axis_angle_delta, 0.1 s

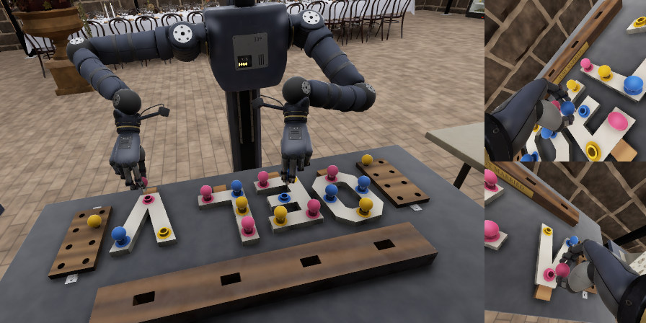R 446 -408 97, 0 0 -100, 99 -17 0, 26, tips 15 26 124, 24 66 126, 6 68 125, -10 41 61, -22 40 55. L 542 -2 108, 0 1 -100, -95 32 0, 25, tips 15 -27 124, 24 -67 125, 6 -67 125, -10 -42 59, -22 -41 54. Base. Camera 1083 -210 553, -81 13 -57, 19 98 -6

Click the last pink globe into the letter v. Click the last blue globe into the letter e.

right position: -0.1 0.2 -1.1; rotation: 0.92 0.36 0.13 0.2; gripper: 1.1; thumb: 0.1 0.8 -0.1; index: 0.0 -0.3 -0.1; middle: 0.0 -0.3 -0.1; ring: 0.0 0.1 -0.2; little: 0.0 0.1 -0.2
left position: 0.1 -0.8 -1.9; rotation: -0.75 -0.54 0.38 0.2; gripper: 1.0; thumb: 0.1 -1.3 -0.3; index: -0.1 0.7 -0.1; middle: 0.0 0.7 -0.2; ring: 0.0 -0.1 -0.3; little: 0.0 -0.1 -0.2
base: 0.0 0.0 0.0
